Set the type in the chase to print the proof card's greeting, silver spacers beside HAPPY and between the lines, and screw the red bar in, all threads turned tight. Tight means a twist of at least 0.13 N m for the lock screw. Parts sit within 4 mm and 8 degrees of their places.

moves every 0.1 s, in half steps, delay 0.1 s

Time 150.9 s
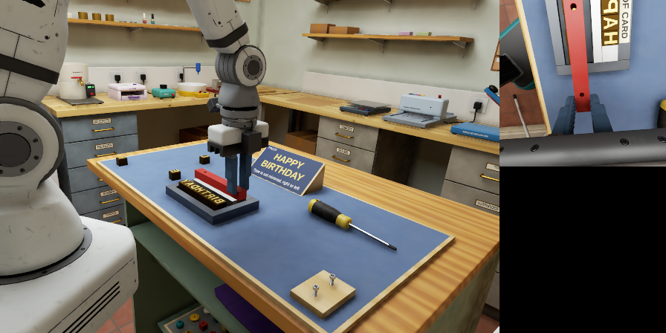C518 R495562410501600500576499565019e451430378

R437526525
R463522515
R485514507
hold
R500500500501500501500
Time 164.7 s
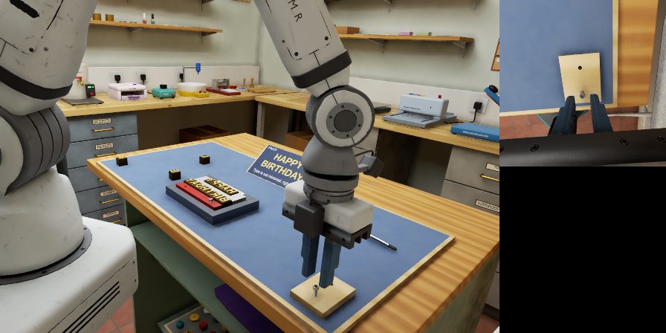C518 R527572356500600500565500424020e474437358

R500520500
R500512500
hold
hold
R500500500499500499486
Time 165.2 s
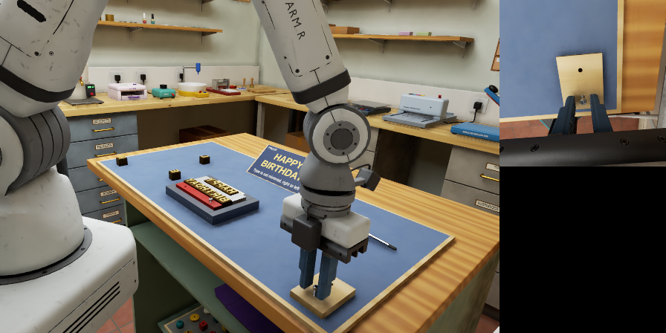C518 R527576356500600500565500424020e477439358

hold
hold
hold
hold
hold
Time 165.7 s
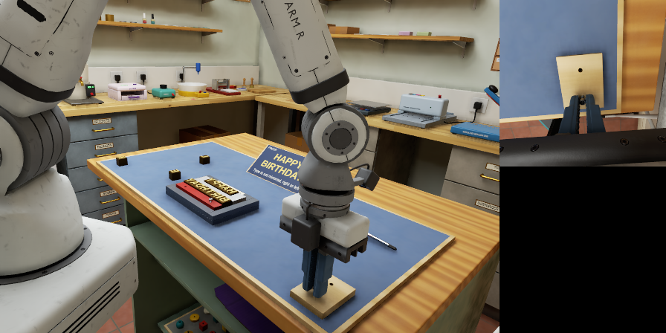C518 R527576356501600499565499424008e477439358

R500496500
R500486500500500500497
R499476501
R493472507
R486472517
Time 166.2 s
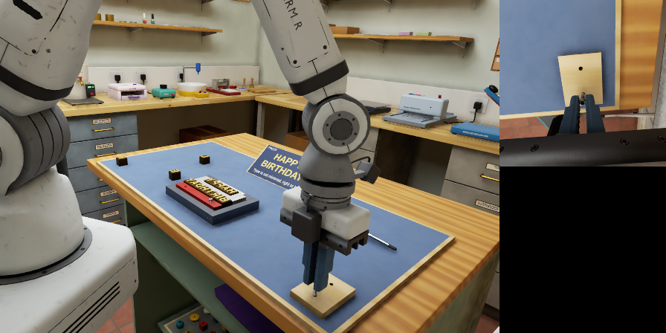C518 R527574356501600499565499424008e475438358

R474470538
R458468560
R446472576
R439478583
R437482587
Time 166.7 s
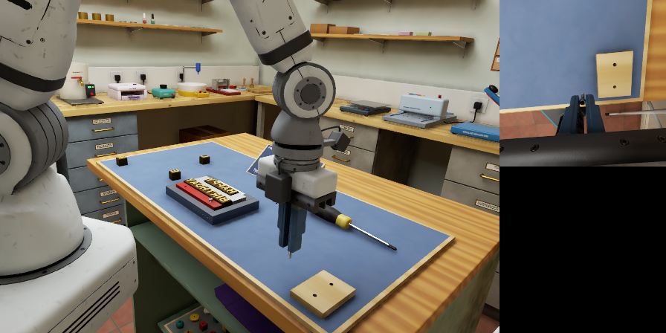C518 R517565370501600499565499424008e463432364

R439486588
R436490588
R436492588
R436494588504500501500
R437496590
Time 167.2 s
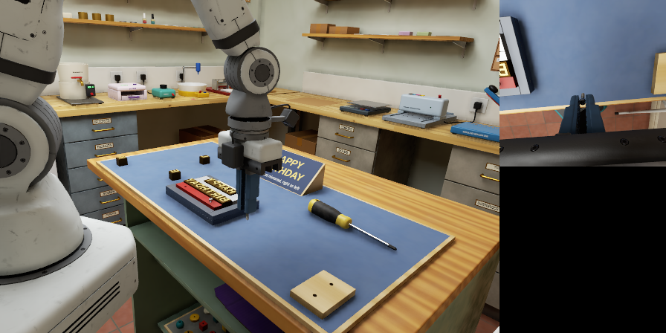C518 R500562392501600499565498424008e451429371

R437496590
R436498591
R434502590
R434504590
R437506590
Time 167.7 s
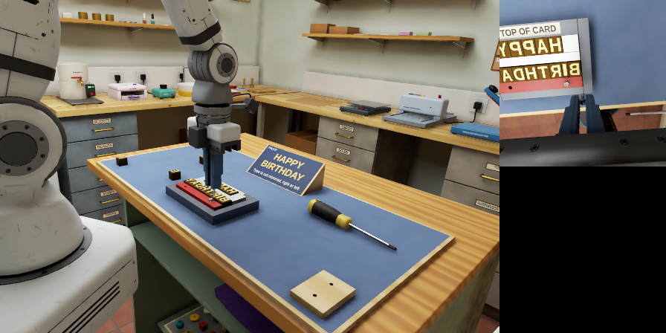C518 R485562413501600500566499424008e444428377

R437508590
R440514584
R447518574
R462518553
R478516531
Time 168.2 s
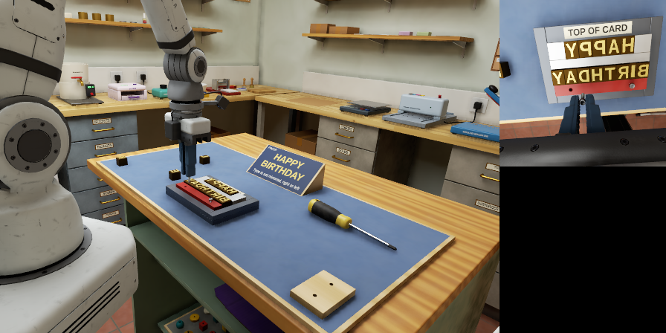C518 R470565434501600500566499424008e442430388

R492510514
hold
hold
R500500500
hold
R499506499501500501500
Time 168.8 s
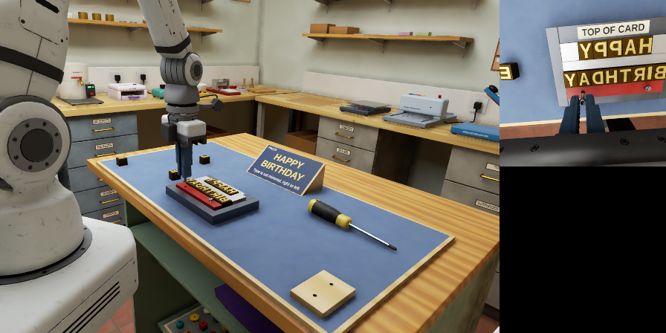C518 R467567439500600500565500424008e442432392

R497510497503500503500
R501510499
R503508503
R501506501
R499506499
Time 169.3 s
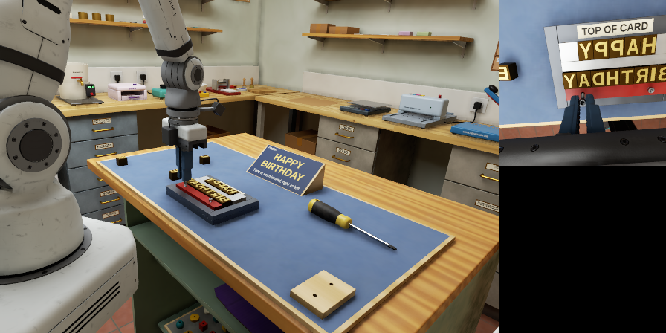C518 R467569439499600501565502424008e443432394

hold
hold
hold
R500506500
R500514500
R500516500
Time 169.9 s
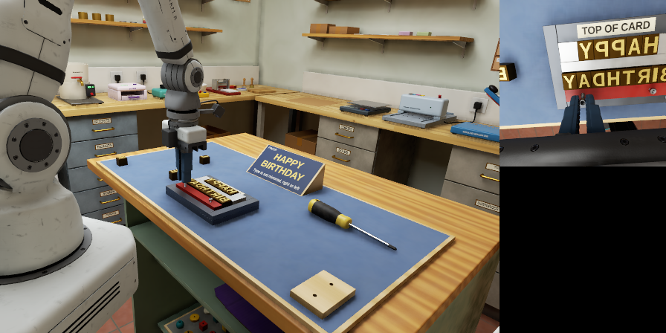C518 R467570438499600501565502424008e444433395

R500514500
R500508500
R500506500500500500506
hold
hold
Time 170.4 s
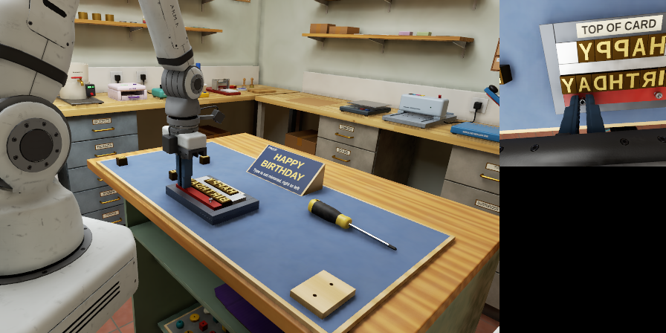C518 R467573438499600501565501424008e445434397

hold
hold
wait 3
R500490500
R504480499
R523472494497492503500
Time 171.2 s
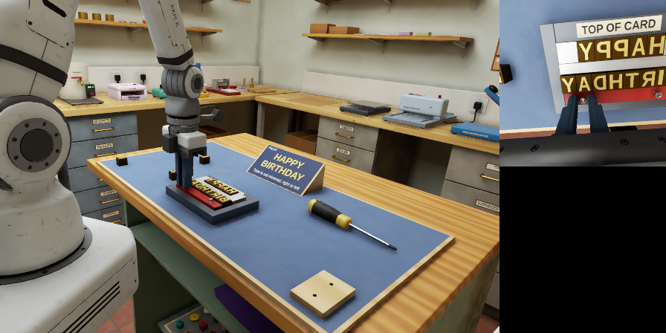C518 R467573438499600501565502424014e445434397

R545470491493482507509
R572474487486462511500
R590482479476444516519
R602490473469432517500
R609494472466428514513
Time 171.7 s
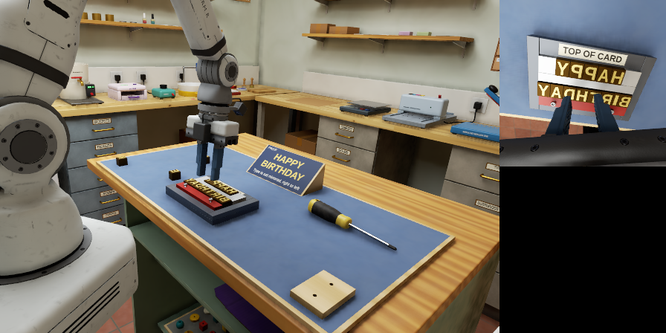C518 R483566435491599487586501448033e451435395

R611496472463426509500
R613498473462426505506
R617500475462426499500
R621500476462426493500
R621500479463426489500
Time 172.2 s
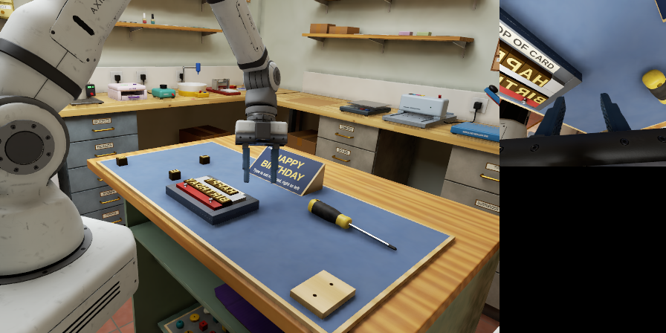C518 R513565428505589454599501512048e466445406

R620502480464428485500
R613506485472436483500
R600512489479446485500
R571516494487464487500
R542518497
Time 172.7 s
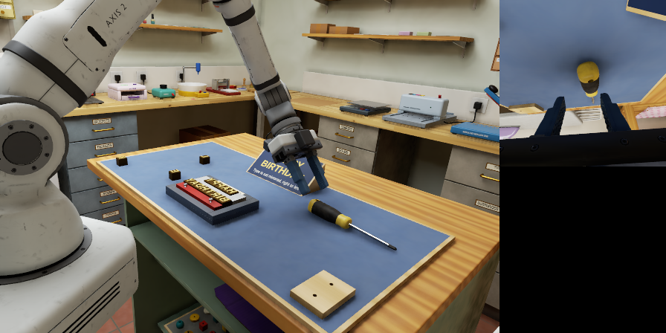C518 R541567423543572446578501562048e474453411

R518510498499494496500
R506504500
hold
hold
R500514494
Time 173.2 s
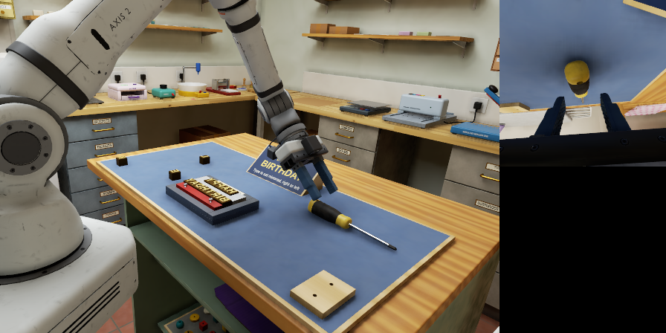C518 R545569423547570447575500566048e476456412

R500528489501502501500
R503538489
R504538490
R504534493
R503526494500500500460
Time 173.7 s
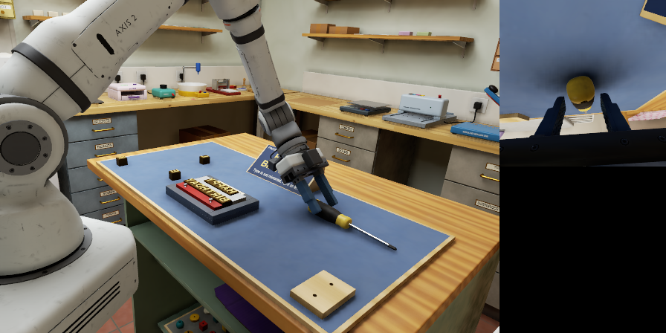C518 R545576420546571447576500565048e479459414

R501514499500500500460
R500504500500500500460
R500500500500500500460
R500500500500500500465
R500500500
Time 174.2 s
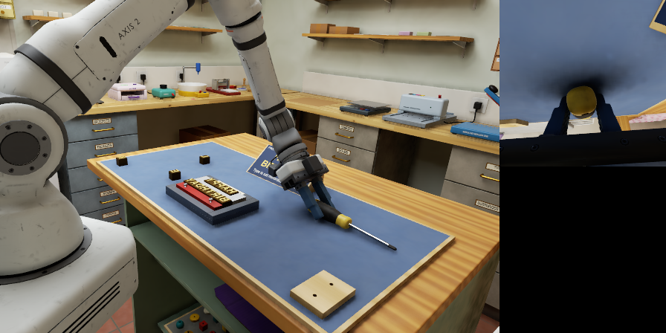C518 R546579420546571446576500565033e481461415

R500498500
R500488500
R497472500501500501500
R483448503511500508500
R466430509520500517500
R452416512529500525500
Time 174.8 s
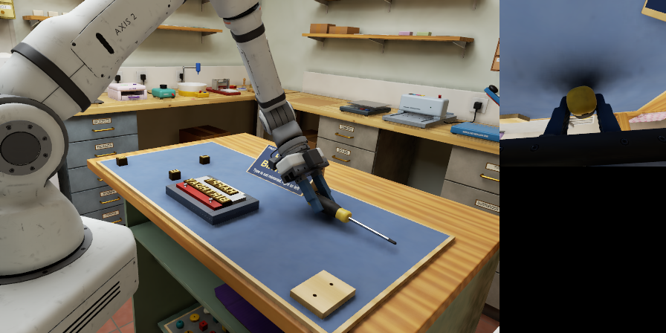C518 R544574421544574449576500565032e478457411

R442414513534500531500
R436412511540500536500
R431414508541500538500
R428420505544500538500
R428428502546500539500
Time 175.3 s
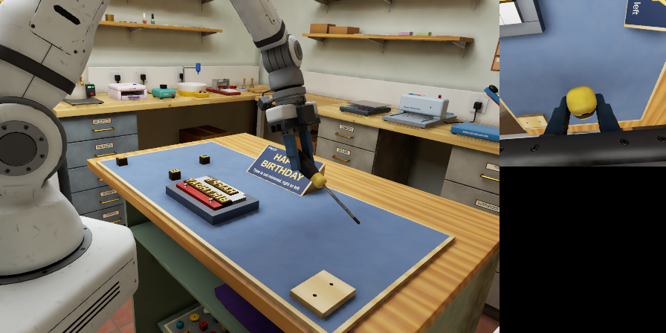C518 R531554423524593473576500565032e462437391

R432440495546500542500
R436450491547500543500
R442466485547500543500
R449478481547500541500
R459492476547500541500
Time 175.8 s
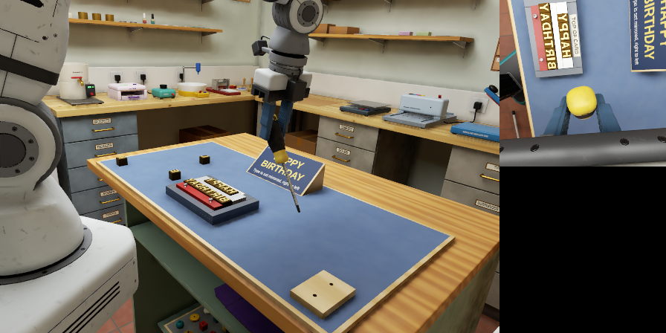C518 R512537422485597518576500565032e453430375

R469504475543500539500
R481516479530500527500
R490522487517500514500
R494514494
hold
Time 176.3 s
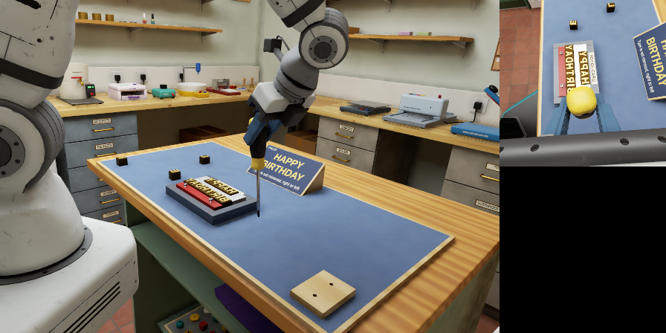C518 R505538417462580546576499565032e460431370

R500500500
hold
R500500500499500501507
R500508500
R500514500
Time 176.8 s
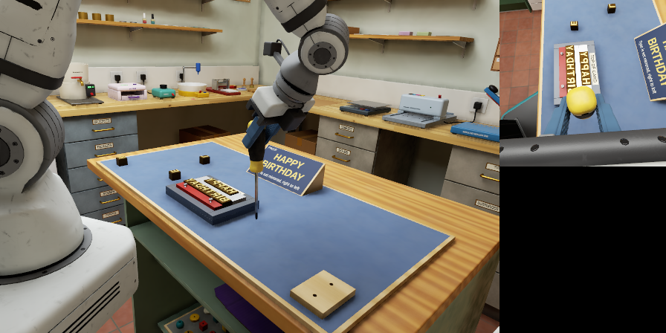C518 R505539417461579547576499565032e461432370

R500516500
R500512500
hold
hold
R503510497489500492500
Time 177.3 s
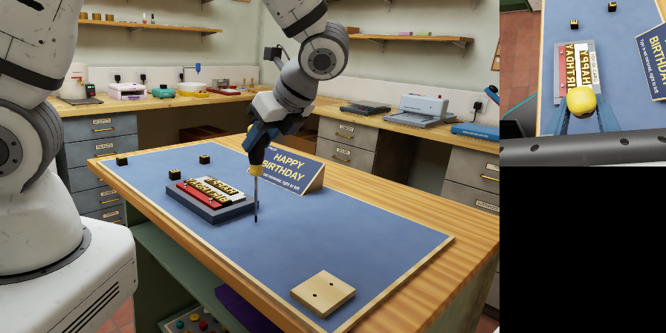C518 R505541417460579547576500565033e463432371

R504512496477500480500
R504512496471500475507
R504510496471500475500
R506508494471500475500
R506506494471500475507
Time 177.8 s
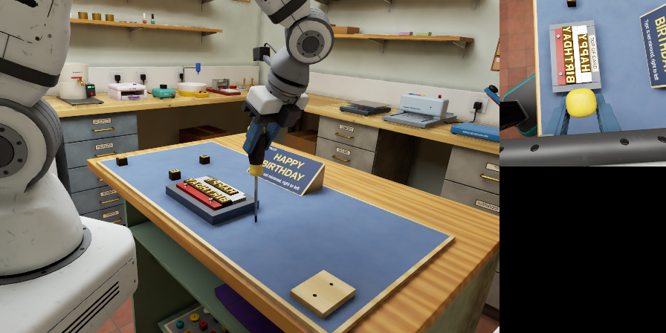C518 R505542416470589534576500565033e455430372

R504504496471500475500
R507502496471500475500
R507502496471500475500
R507502496473498476500
R504502499484498485500
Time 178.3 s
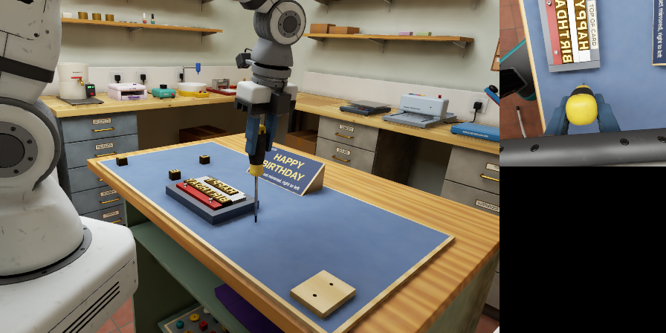C518 R507543415490599510576501565032e448428373

hold
hold
R500490500500500497490
R496476501
R479456507
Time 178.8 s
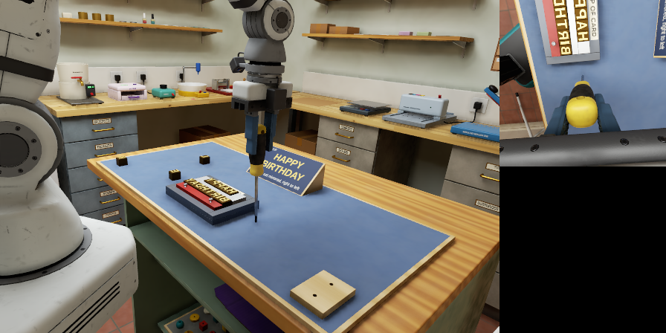C518 R507543414499600500576500565032e446428374

R458444515
R432444526
R413454535
R406476536
R411498533
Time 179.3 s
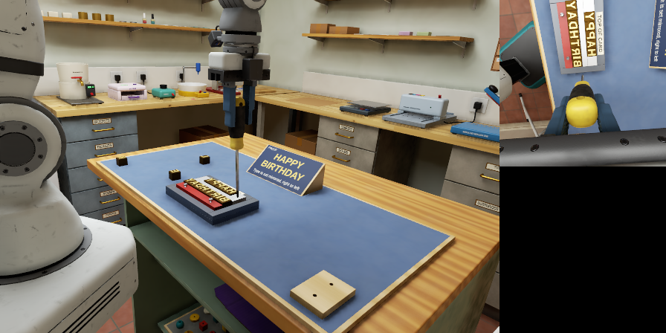C518 R494530419500600500576500565031e433425367

R439514525
R466520514
R487518504
R496508501500500500500
R500500500
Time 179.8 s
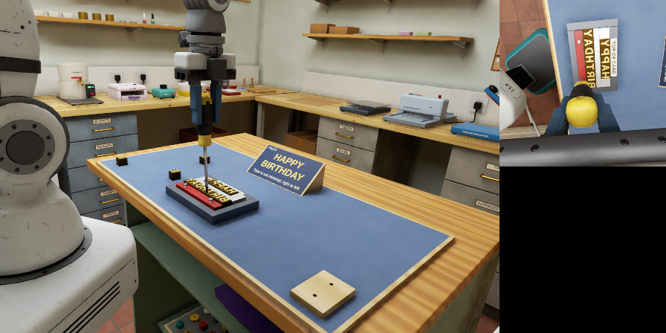C518 R480533425500600500576500565031e429425365

hold
hold
R503500497500506500500
R507500493500512500500
R510500490500520500500
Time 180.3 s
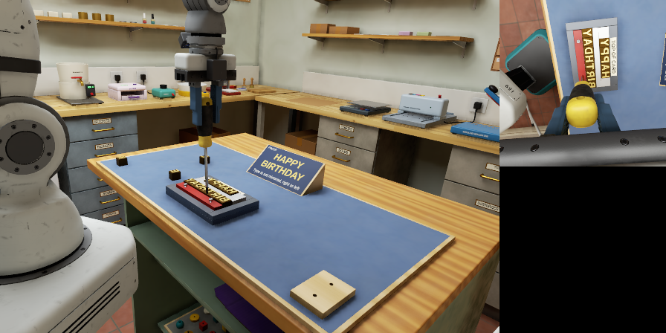C518 R481533424500600500578500563031e429425365

R511500486500526500500
R510500487500524500500
R507502490500516500500
R504504496500508500500
R501508499
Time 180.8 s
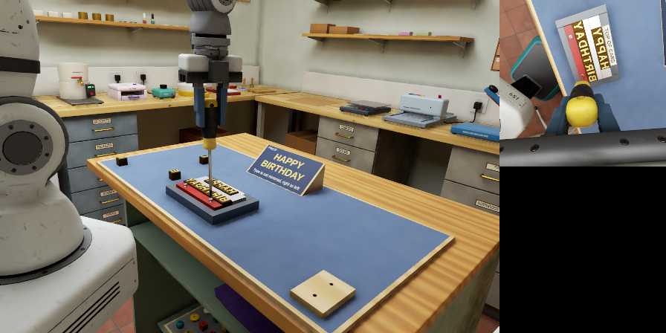C518 R483533421500600500587500548031e429425364

R500508500
R500508500
hold
hold
R503502500500546500500
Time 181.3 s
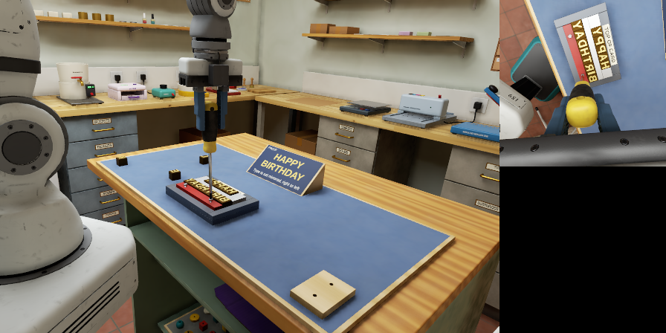C518 R483535421500600500588500548031e430425365

R504502501501592499500
R506502500501614499500
R506502500500616500500
R507502499500616500500
R506502497501616499500
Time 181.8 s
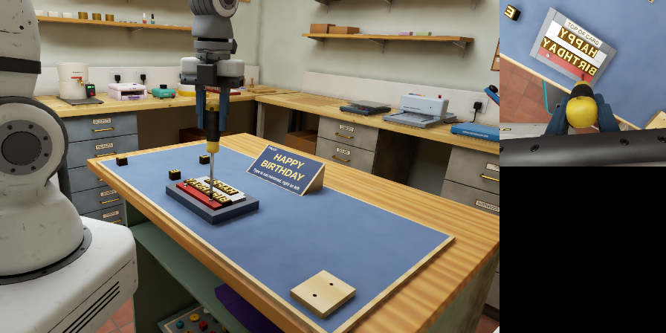C518 R484535421500600500595500467031e430425365

R504502496501616499500
R503502494501616499500
R501502496500616500500
R501502496500616500500
R500502494500614500500
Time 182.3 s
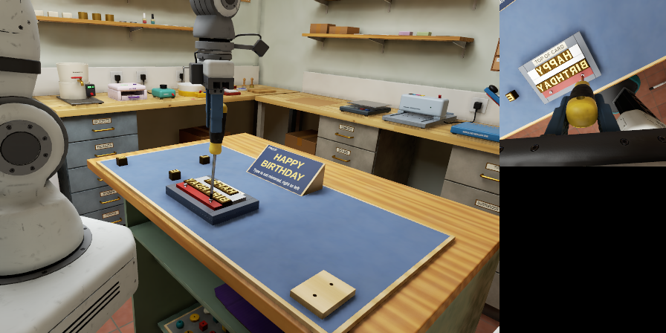C518 R485535420500600500519500402031e430425365

R499502496500614500500
R499502496500616500500
R497502497500616500500
R497502497500616500500
R496502499500614500500
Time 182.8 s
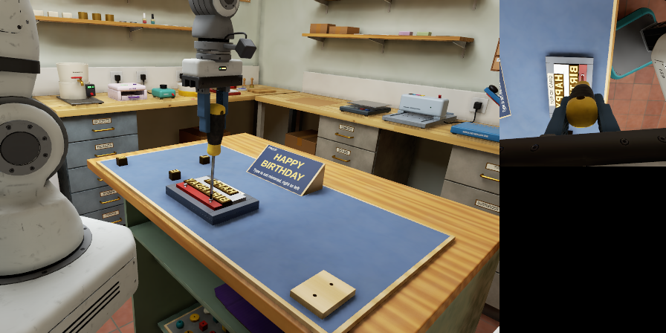C518 R484535419500600500425500433031e430425365

R496502499501614499500
R494502500501616499500
R496502501500616500500
R497502503500608500500
R499496501500568500500
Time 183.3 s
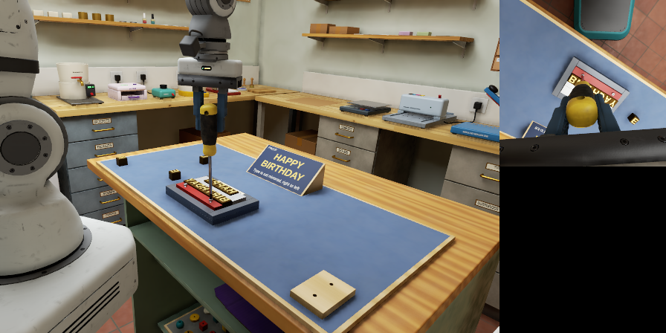C518 R483535419500600500405500530031e429425364

R500490500501518499500
R501488499501456499500
R503492497499406499500
R504498499497382500500
R506500500499378501500
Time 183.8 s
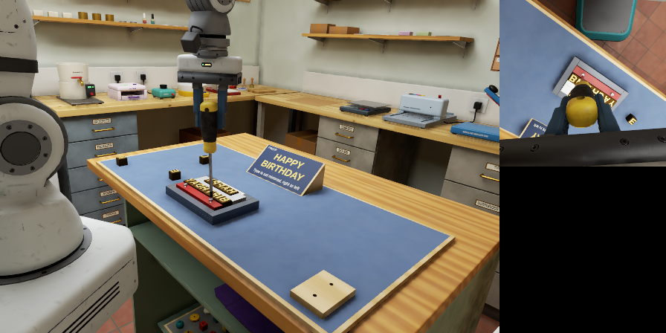C518 R483533419501600500401501517031e428425363

R506500500500378500500
R504498501500378500500
R504498504500378500500
R504500504499378501500
R503500503497378500500
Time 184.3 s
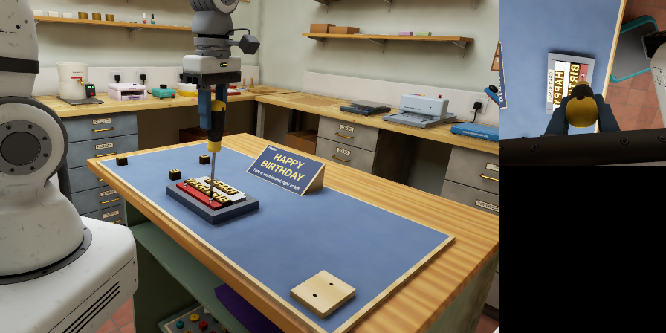C518 R484533419500600500441500420031e429425364

R501500504499378499500
R500498506500378500500
R499498504500378500500
R499500504499378501500
R496500504499378499500
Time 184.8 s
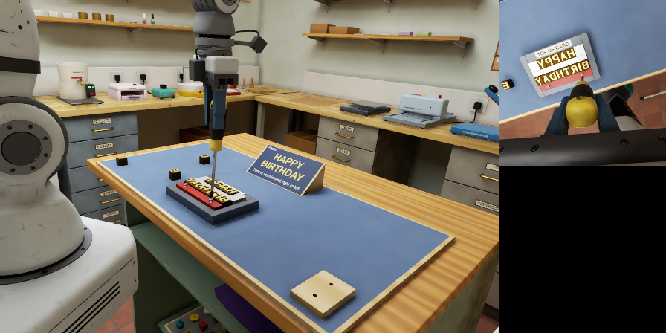C518 R485533421500600500555500416031e430425365

R496500504499378499500
R494498503500378500500
R496498501499378501500
R497500500500378500500
R496500499499378499500
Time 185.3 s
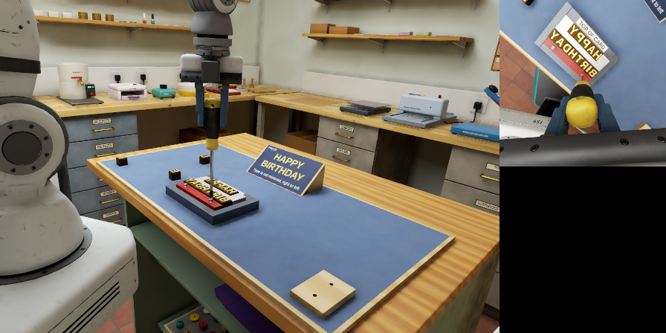C518 R484533421500600500599500511031e430425365

R494498497499378499500
R494498497500378500500
R497502497499386501500
R499508499500426500500
R500512500
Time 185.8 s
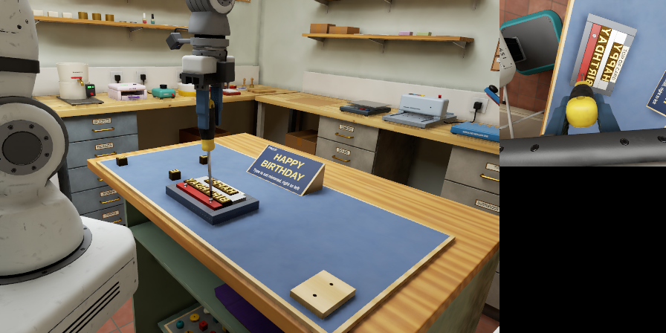C518 R483534421500600500540500592031e429425364

R500508500500496500500
hold
R500502500
hold
R500502500501508499500
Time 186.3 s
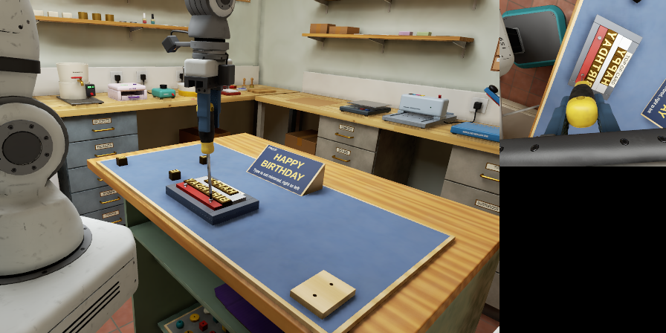C518 R482535421500600500535500594031e430425365

R503502503500550500500
R504502504500594500500
R504502504500618500500
R506502503501624499500
R506502500501624499500
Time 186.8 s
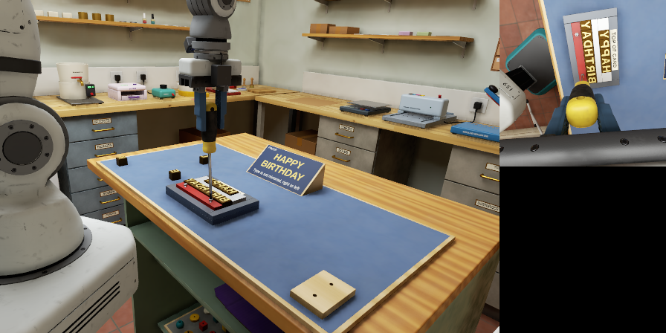C518 R483535421500600500585500553031e430425365

R506502500501624499500
R506502500501624499500
R507502499501626499500
R506502497500626500500
R504502496501624499500
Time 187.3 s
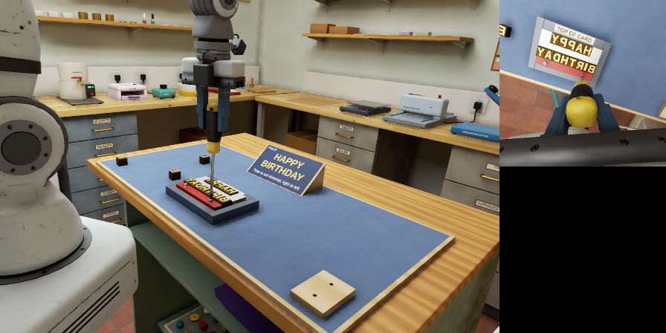C518 R484535421500600500585500447031e431425366

R503502494501624499500
R503502494501624499500
R501502496500624500500
R501502496500624500500
R499502496501626499500
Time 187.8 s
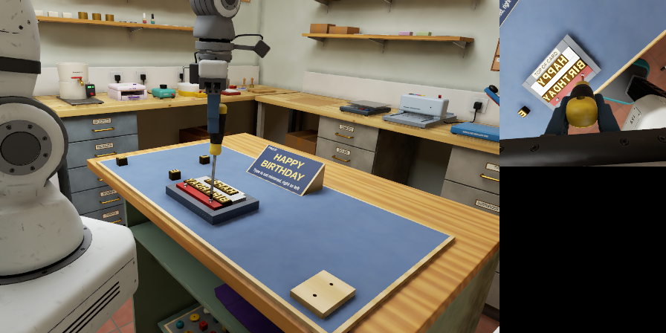C518 R485535420500600500502500400031e430425365

R497502494501626499500
R497502497500624500500
R496502499500624500500
R496502499500624500500
R494502500501624499500
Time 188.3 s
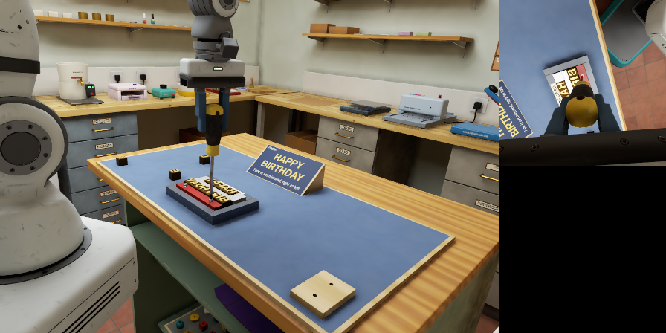C518 R484535419500600500412500453031e430425364

R496502501501624499500
R496502501501616499500
R499496501500576500500
R500490500500524500500
R501488499500458500500
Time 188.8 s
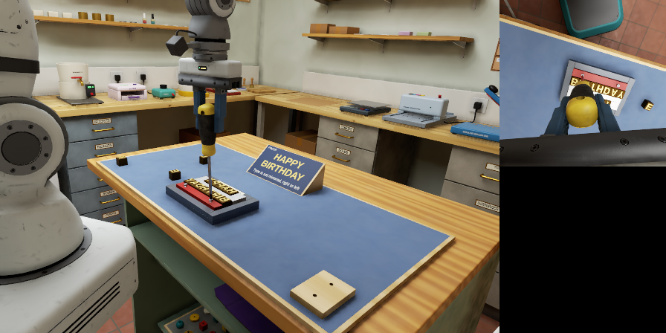C518 R483535419500600500412500547031e429425364

R503492497501406499500
R504498499500382500500
R506500500499378499500
R504500501499378499500
R504498501499378501500
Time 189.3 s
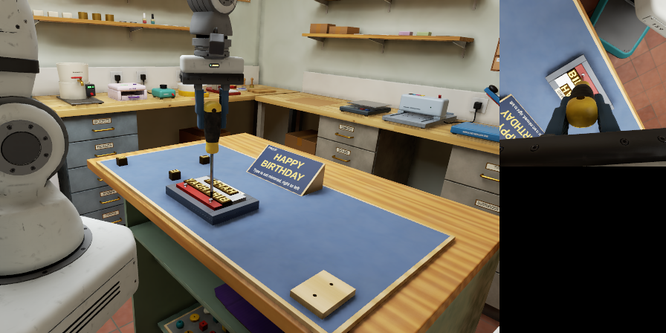C518 R484534419500600500404500473031e428425363

R506498503499378501500
R504500504500378500500
R501500504500378500500
R501500504499378499500
R503500506499378499500
